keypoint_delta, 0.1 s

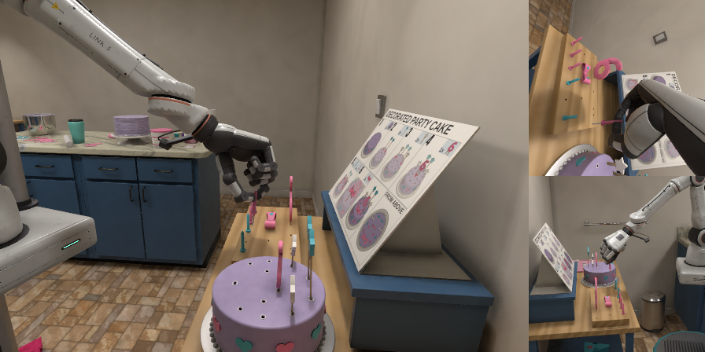R -9 256 668, 40 87 -29, 67 -6 74, 0, tips 24 52 154, 26 78 157, 9 62 100, -14 58 89, -30 56 80. Camera 1306, 1 28 96, 100 -2 0

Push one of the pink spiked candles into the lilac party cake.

R508487447511500510511499521t500502499i500498499m500500500r500500500l501500501
